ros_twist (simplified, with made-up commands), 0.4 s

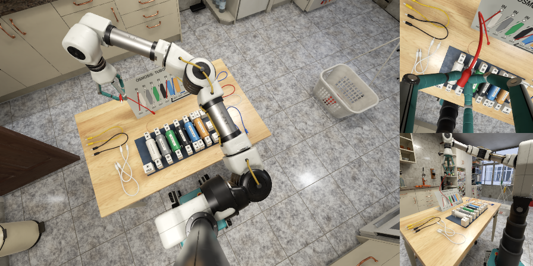R 591 92 428, 0 0 -100, -11 -99 0, 8, tips 0 -15 199, 4 7 197, -5 7 197. Base. Camera 48 -28 1121, 32 -16 -93, -44 -90 0

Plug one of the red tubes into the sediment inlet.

twist: {linear: {x: -0.026, y: 0.003, z: -0.052}, angular: {x: 0.00, y: 0.00, z: 0.98}}
gripper: {position: 0.000}
thumb: {thumb_x: 0.000, thumb_y: 0.000, thumb_z: 0.000}
index: {index_x: 0.000, index_y: 0.000, index_z: 0.000}
middle: {middle_x: 0.000, middle_y: 0.000, middle_z: 0.000}
cmd_vel: {linear: {x: 0.000, y: 0.000}, angular: {z: 0.000}}
